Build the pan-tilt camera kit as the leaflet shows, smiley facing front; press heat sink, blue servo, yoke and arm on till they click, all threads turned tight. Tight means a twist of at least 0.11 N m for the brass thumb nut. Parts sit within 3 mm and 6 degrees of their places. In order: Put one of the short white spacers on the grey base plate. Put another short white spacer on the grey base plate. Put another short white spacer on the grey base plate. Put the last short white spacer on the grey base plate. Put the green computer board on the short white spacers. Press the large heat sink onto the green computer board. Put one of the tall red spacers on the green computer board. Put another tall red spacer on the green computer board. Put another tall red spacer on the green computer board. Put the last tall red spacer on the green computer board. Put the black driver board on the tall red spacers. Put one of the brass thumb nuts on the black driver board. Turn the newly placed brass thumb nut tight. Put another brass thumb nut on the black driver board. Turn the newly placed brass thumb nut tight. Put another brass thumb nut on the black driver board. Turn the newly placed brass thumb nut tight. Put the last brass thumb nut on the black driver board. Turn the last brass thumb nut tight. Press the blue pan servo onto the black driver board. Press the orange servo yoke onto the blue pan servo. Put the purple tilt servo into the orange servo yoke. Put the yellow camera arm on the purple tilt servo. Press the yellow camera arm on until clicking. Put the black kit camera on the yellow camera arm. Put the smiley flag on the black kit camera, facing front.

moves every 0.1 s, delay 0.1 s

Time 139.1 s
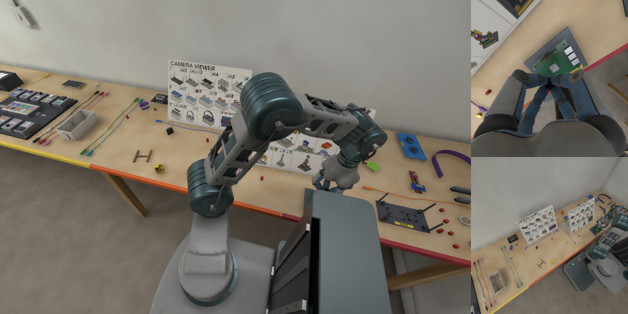C551 R581653337500600499484499401015t500483657i517500657m500518657r482500657e515557325 E426550

R503518498500509499500m499491496
R499509500m499491495
Rm499491495
Rm499491496
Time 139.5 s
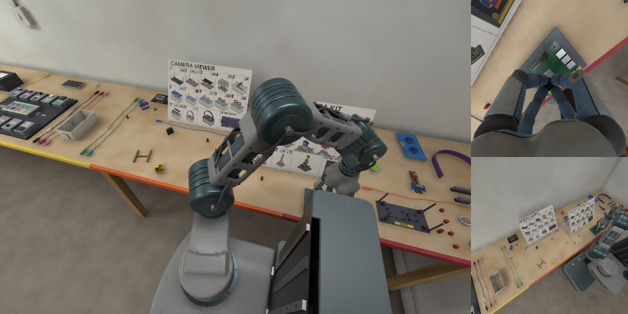C551 R582659336501600499473500404015t500483657i517500657m500518657r482500657e520559325 E426550

Rm499491496
Rm499491496
Rm499491496
Rm499491496
Rm499491496
Rm498491496
Rm498491496
R500502500m498491496
R500510500m498491496
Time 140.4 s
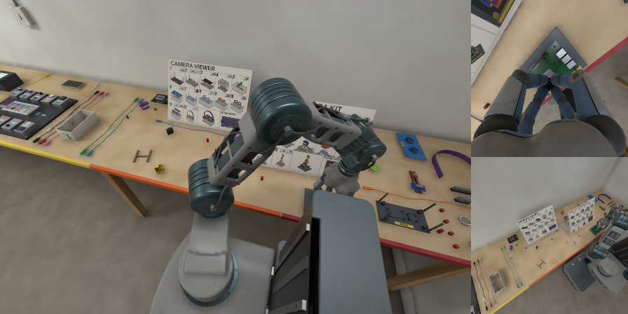C551 R582659336501600499473500404015t500483657i517500657m500518657r482500657e520559325 E426550

R500519500m498491496
R500521500501500501500m498491496
R500518500m498491496
R500510500m498491496
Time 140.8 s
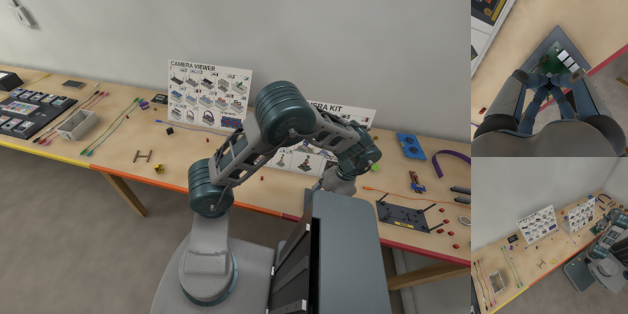C551 R582666336500600500473500404015t500483657i517500657m500518657r482500657e523562326 E426550

Rm498491496
R500500500m498491496
Rm498491496
Rm498491496
R500501500m498491496
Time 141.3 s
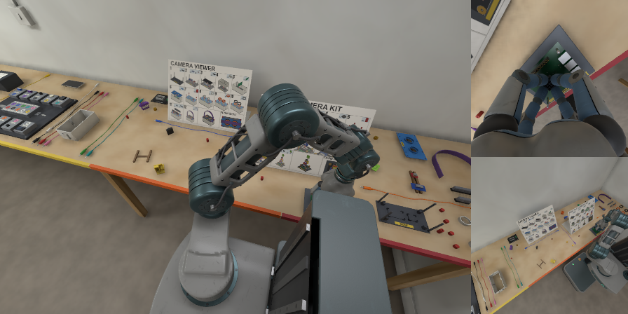C551 R582668336500600500473500404015t500483657i517500657m500518657r482500657e524562326 E426550

R500502500m498491496
R500503500m498491496
R499504500m498491496
R499504500i494499497m498491496r508499497
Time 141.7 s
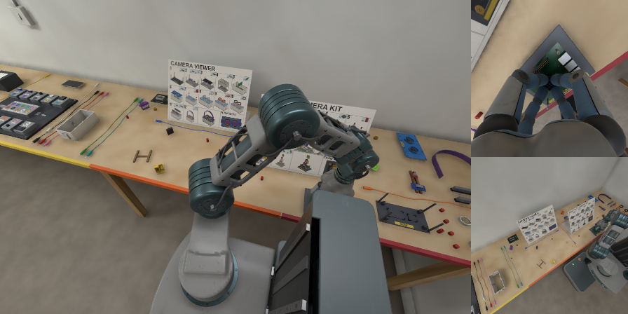C551 R582669336500600500473500404015t500483657i517500657m500518657r482500657e524563326 E426550

R500504500m498491496
R500500500m498491496
Rm498491496
Rm498491495
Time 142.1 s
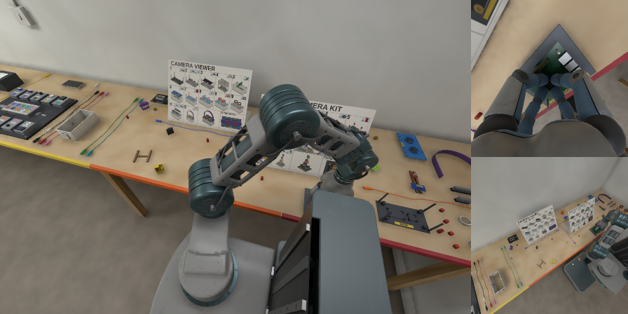C551 R582669336500600500473500404015t500483657i517500657m500518657r482500657e524563326 E426550

Rm498491495
Rm498491495
Ri494499497m498491496
Rt500503499i496500498m499495498r505500498
R500500500500501500500t500501500i499500500m500499500r501500500
R500499500t500498500i502500500m500502500r498500500
R500498499t500496500i504500500m500504500r496500500
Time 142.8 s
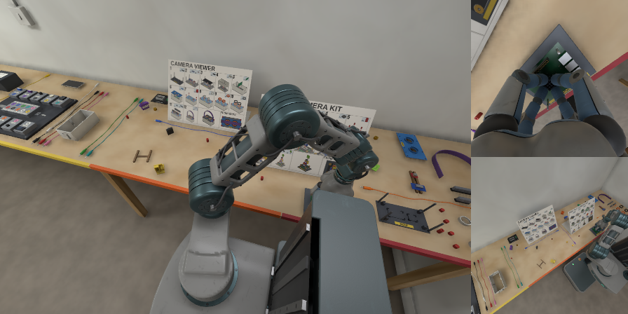C551 R582669336500600500473500404017t500483657i518500657m500519657r482500657e524563326 E426550

R500495499
R500490500t500497500i503500500
R500488500t500498500i502500500
R500492500i502500500r499500500
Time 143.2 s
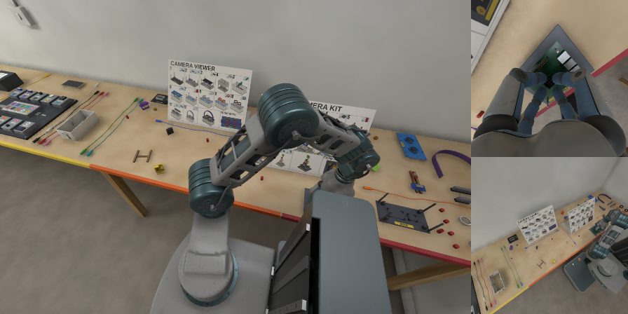C551 R582667336500600500472500404024t500479657i521500657m500522657r478500657e523562326 E426550

Rt500499500
hold
Rm500501500
Rt500503500i497500500m500498500r503500500
R500500500500494499500t500504500i496500500m500496500r504500500
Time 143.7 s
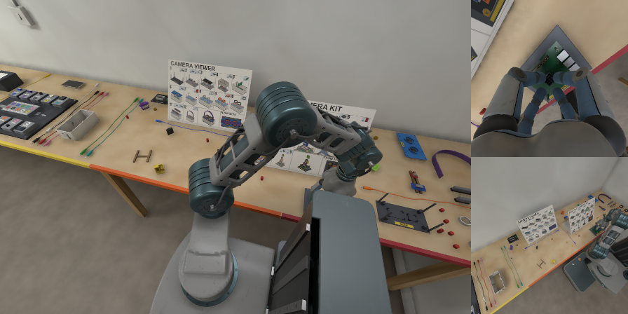C551 R582665336500600500473500404025t500478657i522500657m500522657r478500657e523561325 E426550

R500500500500486499500t500504500r504500500
R500500500499481500500t500505500i496500500m500496500r504500500
R500500500499480500500t500504500i496500500m500496500r504500500
R500500500500479500500t500505500i496500500m500496500r504500500
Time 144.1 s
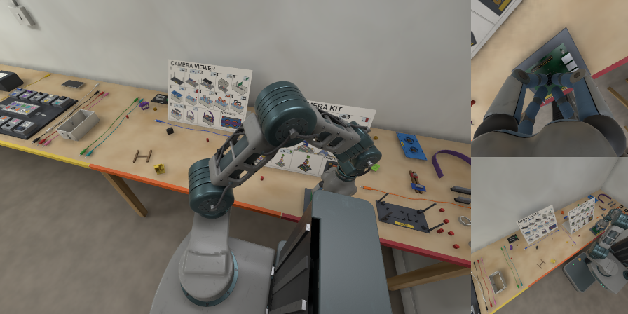C551 R582665336501600499496500400015t500484657i518500657m500517657r483500657e522561326 E426550

R500500500500479500500t500505500i496500500m500496500r505500500
R500500500500480500500t500505500i496500500m500496500r505500500
R500500500500480500500t500505500i496500500m500496500r505500500
R500500500500481500500t500505500i496500500m500496500r505500500
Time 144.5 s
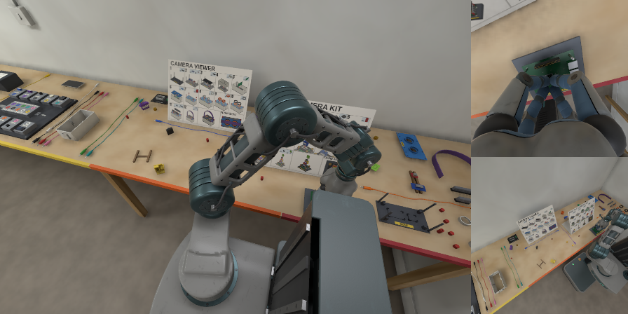C551 R582665336501600500522500403006t500489658i514500657m500513657r487500658e522561326 E426550

R500500500500483500500t500506500i495500500m500496500r506500500
R500500500500486500500t500505499i494500500m500495500r507500499
R500499500500488500500i493500500m500494500
R500499500500493500500t500505498i496500499m500497499r505500498
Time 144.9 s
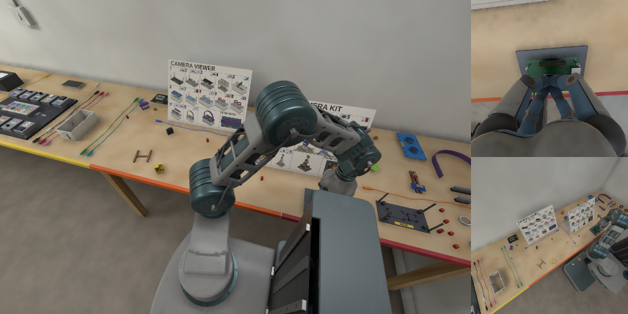C551 R582665336501600500546500411002t500490659i512500660m500511659r488500660e522561326 E426550

R500500500t500508496i492500495m500493496r510500495
Rt500507496i492500495m500494496
Rm500493496
hold
Rr509500495
R500502500500499501500t500506497
R500504500i493500496
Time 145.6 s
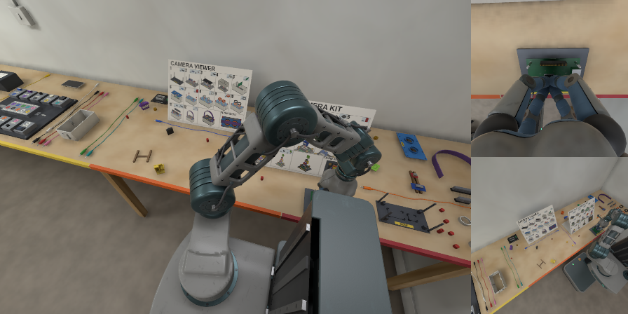C551 R582665336501600500548500412001t500491659i512500659m500511658r489500659e523561326 E426550

R500505500r508500496
R499505500
R499506500t500508495i489500494m500490494r513500493
R499508500t500521486i470500479m500471480r531500478
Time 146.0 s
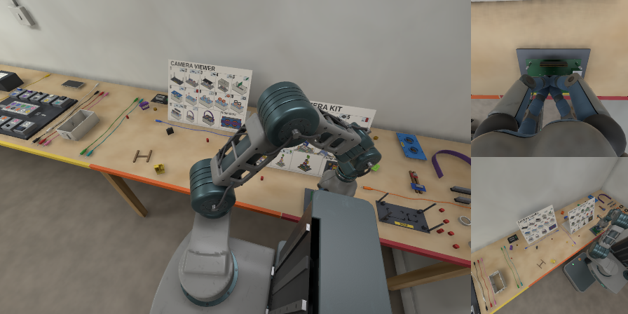C550 R583666336500600500549500413001t500491659i512500659m500511658r489500659e524561326 E426550

R499510500t500532476i456500462m500457463r545500460
R500511500t500535473i453500456m500454457r549500454
R500512500
R500514500
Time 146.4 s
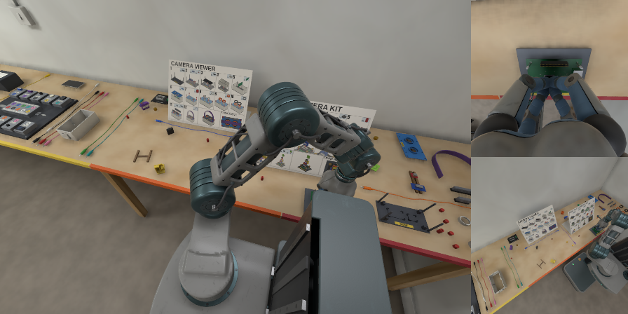C550 R583667336500600500549500413000t500492657i510500657m500508657r491500658e524562326 E426550

R500516500m500456458
R501501501
hold
hold
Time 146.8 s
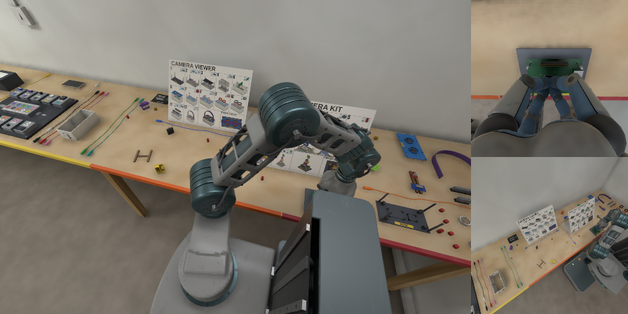C550 R583667336499600500549500413000t500492657i510500657m500508657r491500658e524562326 E426550

hold
hold
hold
R498491499i454500457r547500456
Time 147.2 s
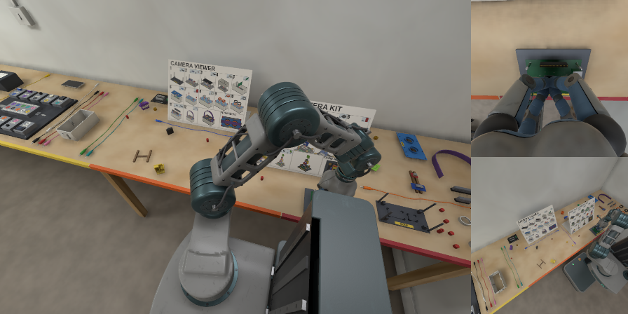C551 R583667336500600500549500413000t500493657i510500657m500508657r491500658e524562326 E426550

R498481499t500523482i465500470m500467471r537500469
R499474500t500498495i494500491m500496491r507500490
R500474500t500477501i519500500m500521500r481500499
R500483500t500475501i523500501m500524501r476500500
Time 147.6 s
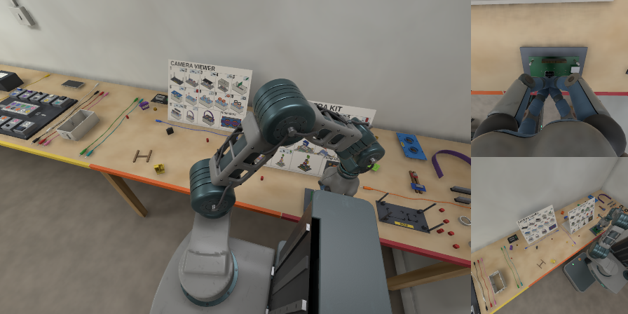C551 R582659336500600500549500413001t500490655i511500655m500510655r489500656e520558325 E426550

Rt500480503
Rm500511502r489500501
Rt500499500
Ri501500500
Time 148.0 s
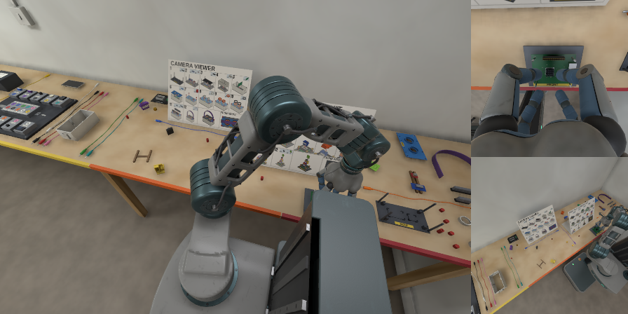C551 R582656336500600500549500413045t500467658i532500657m500531657r468500657e519558325 E426550

R496495502500497500500
R489487506500492500500i499500500
R476484512500486500500
R463487519500480500500t500501500m500499500r501500500
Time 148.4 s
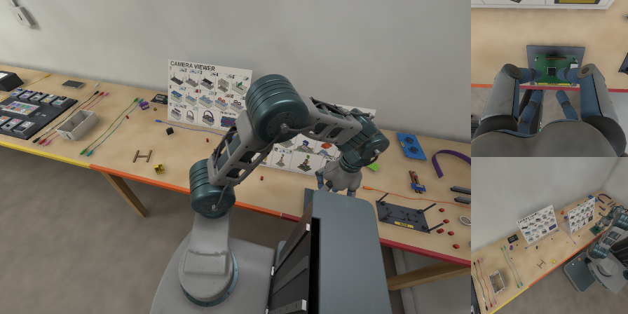C551 R579653338500600500556500417045t500468657i532500657m500532657r468500657e513556325 E426550

R453493524500477500500
R449497526500475500500
R448499526500475500500
R449500526500475501500
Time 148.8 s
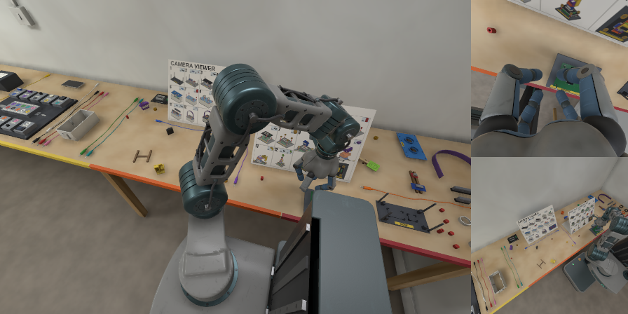C551 R560650348501600500580499440044t500469657i532500657m500532657r468500657e496552326 E426550

R449502526500475501500
R449505526500475501500
R455513523500477500500
R467523517500479500500
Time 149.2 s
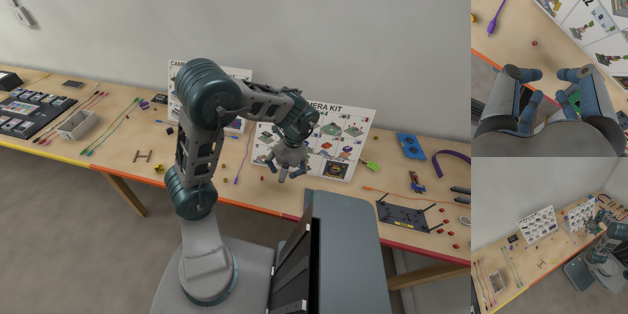C551 R538652359500600500596500473044t500469657i532500657m500531657r468500657e484550327 E426550

R481528510500482501500
R492527504500486501500
R498520501501491500500
hold
